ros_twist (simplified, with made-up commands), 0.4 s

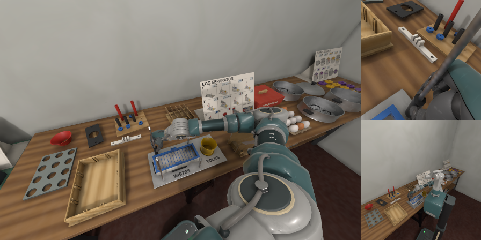R 473 -139 70, -4 30 -95, 97 25 3, 4, tips 16 34 124, 15 63 125, 7 45 62, -10 43 56, -22 42 51. Base. Head -35 45. Camera 119 -51 625, 58 -40 -71, -57 -82 0

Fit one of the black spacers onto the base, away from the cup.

twist: {linear: {x: 0.000, y: 0.000, z: 0.003}, angular: {x: 0.00, y: 0.00, z: 0.00}}
gripper: {position: 0.006}
thumb: {thumb_x: -0.003, thumb_y: -0.042, thumb_z: 0.013}
index: {index_x: -0.006, index_y: 0.044, index_z: 0.015}
middle: {middle_x: 0.000, middle_y: 0.000, middle_z: 0.000}
ring: {ring_x: 0.000, ring_y: 0.000, ring_z: 0.000}
little: {little_x: 0.000, little_y: 0.000, little_z: 0.000}
cmd_vel: {linear: {x: 0.000, y: 0.000}, angular: {z: 0.000}}
head: {pan: 0.00, tilt: 0.00}
